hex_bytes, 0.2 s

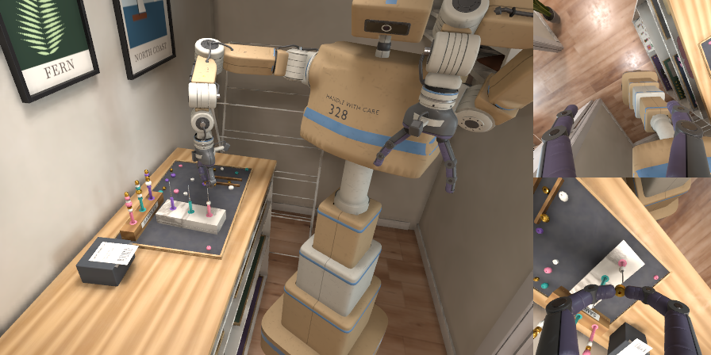R -176 626 910, 0 100 0, 52 0 -85, 11, tips 0 -17 130, 0 10 130. L 315 350 576, 0 100 0, -77 0 64, 126, tips 0 75 146, 0 -74 147. Base. Camera 806, 2 54 84, 100 -4 0

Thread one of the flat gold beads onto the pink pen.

801804809800800800FFF800800800800800800800800800800800800000800800800800800800800800800
